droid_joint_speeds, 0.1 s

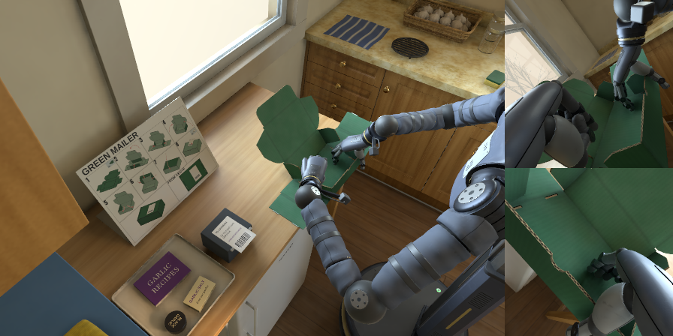R joints 31 29 -55 114 21 -85 47, 457 -72 912, -12 -3 -99, 97 23 -12, 83, tips 15 -3 125, 21 96 125, 4 94 125, -13 98 122, -27 96 107. L joints 30 50 -43 104 109 -38 -57, 498 102 1005, 17 -53 -83, -31 77 -55, 0, tips 21 -44 81, 17 -47 124, 6 -43 74, -10 -40 66, -23 -39 59. Torso joints 797. Base. Camera 210 882 1957, 38 -53 -76, -81 -58 0

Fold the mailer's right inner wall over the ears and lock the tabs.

[0.03, -0.01, 0.02, -0.06, 0.03, 0.02, -0.03, 0.12, 0.000, 0.000, 0.000, 0.000, 0.000, 0.000, 0.000, 0.000, 0.000, 0.000, 0.000, 0.000, 0.000, 0.000, 0.000, -0.90, -0.24, 1.00, -0.61, 1.22, -0.75, -1.62, 1.00, 0.000, 0.000, 0.000, 0.000, 0.000, 0.000, 0.000, 0.000, 0.000, 0.000, 0.000, 0.000, 0.000, 0.000, 0.000, -0.001, 0.000, 0.000, 0.00]
